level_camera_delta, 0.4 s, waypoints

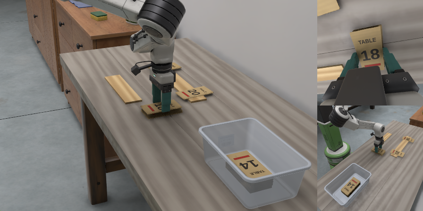R 11 668 1385, 0 100 0, 40 0 -92, 66. Base. Camera 1498, 0 44 90, 100 0 0

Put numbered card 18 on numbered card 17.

R502508496500500500511 B500500500
